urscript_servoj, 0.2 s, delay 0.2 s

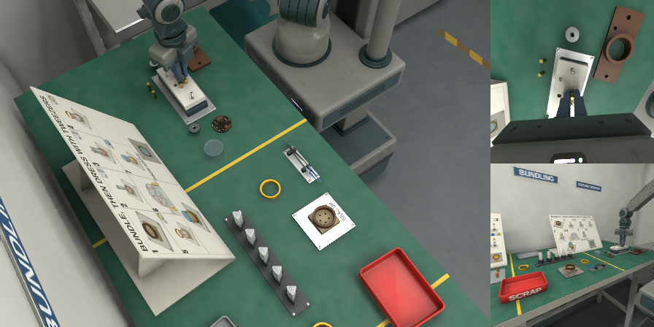R joints -33 6 -36 125 4 51 67, 423 -9 57, 0 0 -100, -95 -31 0, 6. Torso joints 346. Camera 697 757 980, -25 -44 -86, -83 56 -5
servoj([-0.5773, 0.0977, -0.6317, 2.1731, 0.0676, 0.8926, 1.1612])
rq_move(240)
set_torso([0.346])

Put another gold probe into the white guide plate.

rq_move(205)
